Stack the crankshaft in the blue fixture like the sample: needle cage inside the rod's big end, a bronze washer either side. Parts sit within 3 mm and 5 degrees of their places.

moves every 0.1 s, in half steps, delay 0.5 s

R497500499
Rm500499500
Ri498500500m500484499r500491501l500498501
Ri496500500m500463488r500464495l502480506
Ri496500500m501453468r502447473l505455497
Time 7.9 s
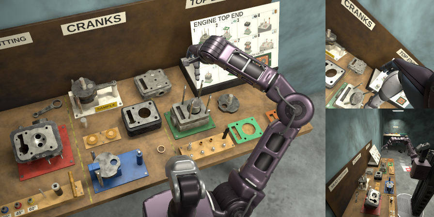C556 R534707433500600500476500597081t513490603i518589604m503590605r489590602l476588586e593674369

Ri497500500m502465463r502457456l506449473
Rm501485473l503468461
Rl502490471
Rm500499495l500500486
Rm500500496r500501496l501501495
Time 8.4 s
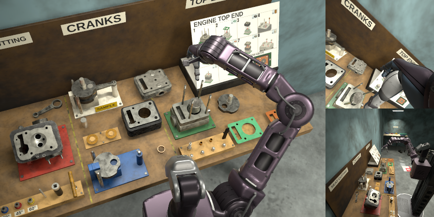C556 R534707433500600500476500597068t513490603i514589604m504552592r489553596l478565591e593674370

B498502505
B493506517
Rr500500499 B487512535
B480517551
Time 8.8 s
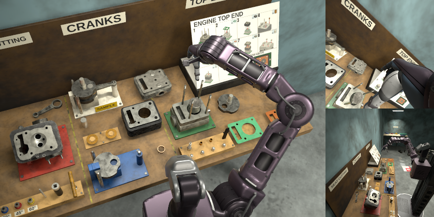C556 R534707433500600500476500597061t513489603i513589604m505537566r491533559l482532554e593674370

B475521563
B472523569
B472523571
B473522568
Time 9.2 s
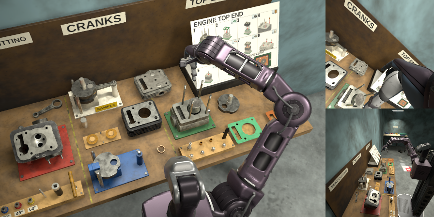C556 R526708431500600500472500596061t513489603i513589604m505537562r491534556l482533550e588674370

B477519560
B482515547
B488510531
B495505514
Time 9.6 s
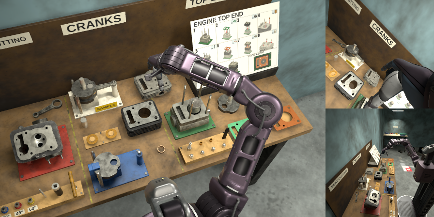C556 R498707418500600500456500590061t513489603i513589604m505537562r491534556l482533550e572673369

hold
R501500502
hold
hold
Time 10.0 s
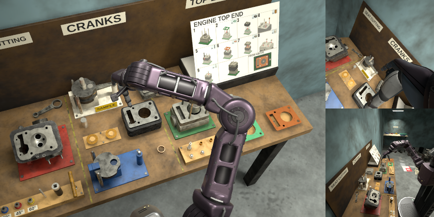C556 R474707402500600500442500582061t513489603i513589604m505537562r491534556l482533550e554674365

hold
hold
hold
R492520501500494500500t500505501i500495501
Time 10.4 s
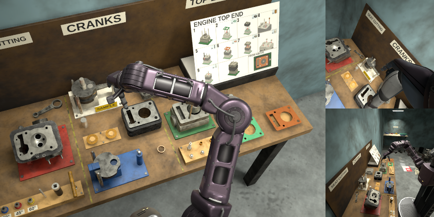C556 R473707401500600500441500581061t513489603i513589604m505537562r491534556l482533550e551674364

R482544502499488503500t500510499i500489497
R468576507497480503500t500512495i500486491e495548540
R462594511495474504500t500513489i500487487
R456606513495470504500t500512491i500494496
R455608511496470506500t500515497i501488499m501500499r500500498l500500498
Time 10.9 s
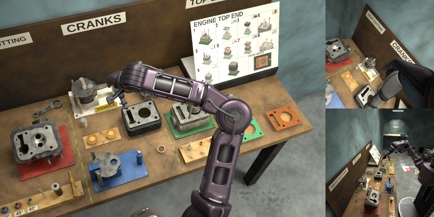C556 R473707401500600500441500581061t513489603i513589604m505537562r491534556l482533550e551674364

R455608509496470506500t500502496i500499497m501500500r500500499l500499500
R457608511498470505500t501506499i501493497m500500499r500500499l500500499e471556533
R457608511495470504500t500494498i499505497m500500501r500500501l500500501e466558531
R457608511495470504500t499496498e462562530
